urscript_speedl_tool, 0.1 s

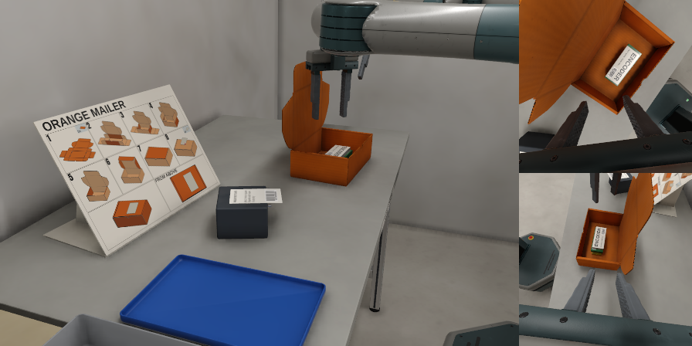R 297 271 1537, -28 82 -51, -89 -2 46, 42. L 185 324 1246, 0 100 0, 96 0 29, 70. Base. Camera 1292, 0 37 93, 100 1 0

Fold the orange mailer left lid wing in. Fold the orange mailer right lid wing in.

speedl(in_tool([0.000, 0.000, 0.000, 0.00, 0.00, 0.00]), a=5) # right
rq_move(171) # right
speedl(in_tool([-0.065, -0.059, -0.076, 0.02, -0.03, 0.67]), a=5) # left
rq_move(124) # left
set_base([0.000, 0.000, 0.00])
